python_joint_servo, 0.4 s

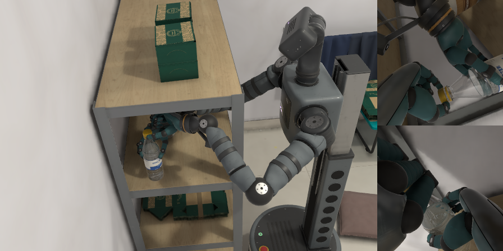R joints 52 11 -43 85 30 -48 87, 605 85 114, 23 87 -44, 97 -26 0, 53, tips 16 13 124, 21 79 125, 4 82 125, -13 82 123, -28 78 109. L joints 70 39 -54 108 37 -51 -38, 598 80 213, 94 17 -31, -19 98 -3, 14, tips 15 -26 124, 15 -67 124, 6 -43 72, -10 -41 64, -22 -39 58. Torso joints 665. Camera 439 1040 1030, 2 -77 -64, -100 5 -8
right.servo_j([0.906, 0.193, -0.745, 1.482, 0.522, -0.831, 1.512])
right.gripper.move(0.053)
right.move_thumb(0.016, 0.013, 0.124)
right.move_index(0.021, 0.079, 0.125)
right.move_middle(0.004, 0.082, 0.125)
right.move_ring(-0.013, 0.082, 0.123)
right.move_little(-0.028, 0.078, 0.109)
left.servo_j([1.215, 0.685, -0.938, 1.889, 0.639, -0.896, -0.656])
left.gripper.move(0.014)
left.move_thumb(0.015, -0.026, 0.124)
left.move_index(0.015, -0.067, 0.124)
left.move_middle(0.006, -0.043, 0.072)
left.move_ring(-0.010, -0.041, 0.064)
left.move_little(-0.022, -0.039, 0.058)
torso.move(0.665)

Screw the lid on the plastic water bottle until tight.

right.servo_j([0.906, 0.192, -0.744, 1.480, 0.522, -0.830, 1.513])
right.gripper.move(0.038)
right.move_thumb(0.016, 0.038, 0.119)
right.move_index(0.021, 0.067, 0.124)
right.move_middle(0.004, 0.074, 0.123)
right.move_ring(-0.012, 0.079, 0.123)
right.move_little(-0.027, 0.078, 0.109)
left.servo_j([1.234, 0.748, -0.955, 1.851, 0.841, -0.761, -0.816])
left.gripper.move(0.000)
left.move_thumb(0.017, -0.049, 0.117)
left.move_index(0.018, -0.046, 0.117)
left.move_middle(0.006, -0.043, 0.067)
left.move_ring(-0.010, -0.041, 0.059)
left.move_little(-0.021, -0.040, 0.055)
